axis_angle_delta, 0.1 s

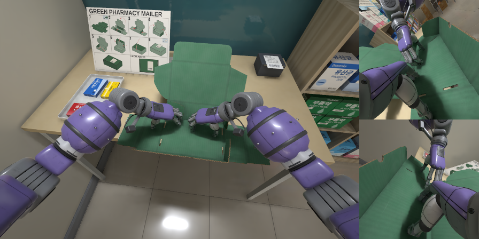R 498 -43 17, 6 0 -100, 22 98 1, 70, tips 16 1 124, 20 84 124, 4 88 125, -12 89 122. L 508 109 23, 21 1 -98, -31 95 -5, 93, tips 15 7 125, 21 -101 126, 4 -101 125, -13 -101 122. Base. Head 7 53. Camera 142 8 546, 60 7 -79, 12 -99 0

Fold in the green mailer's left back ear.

right position: -0.3 0.0 -1.4; rotation: -0.44 0.77 0.47 0.6; gripper: 6.6; thumb: -0.1 0.6 0.1; index: 0.1 0.3 0.1; middle: 0.0 0.0 0.0; ring: 0.0 0.0 0.0
left position: 0.1 0.1 -0.1; rotation: -0.07 0.82 0.56 0.1; gripper: 9.4; thumb: 0.0 0.0 0.0; index: 0.0 -0.1 0.0; middle: 0.0 0.0 0.0; ring: 0.0 -0.1 0.0
base: 0.0 0.0 0.0
